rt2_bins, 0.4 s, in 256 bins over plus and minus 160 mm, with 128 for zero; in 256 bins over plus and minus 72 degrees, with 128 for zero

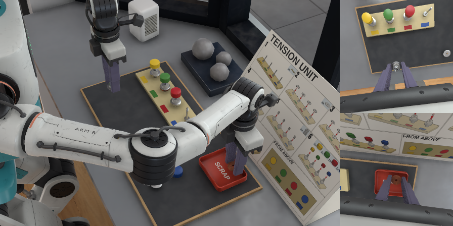R 574 -262 50, 0 0 -100, 10 -100 0, 31. L 337 57 125, 0 0 -100, 14 -99 0, 31. Base. Camera 164 -927 1066, 22 64 -73, 95 -32 1

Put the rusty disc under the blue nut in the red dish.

0 125 130 112 129 128 128 173 128 128 128 128 128 128 201 128 128 128
